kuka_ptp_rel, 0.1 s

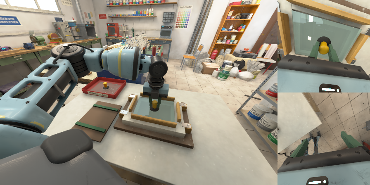R joints 4 123 37 112 121 -86 38, 429 -350 197, 0 0 -100, 0 -100 0, 110. L joints 138 38 -107 99 102 -81 78, 536 188 91, 6 -2 -100, 34 -94 4, 30. Torso joints 389. Base. Camera 193 50 428, 66 46 -59, 57 -82 0

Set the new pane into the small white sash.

R: PTP_REL {A1 0.06, A2 -0.05, A3 -0.01, A4 0.05, A5 -0.01, A6 -0.02, A7 0.02}
L: PTP_REL {A1 -0.36, A2 -0.39, A3 0.00, A4 -0.78, A5 0.56, A6 -0.39, A7 -0.37}
L: GRIP(0.0)
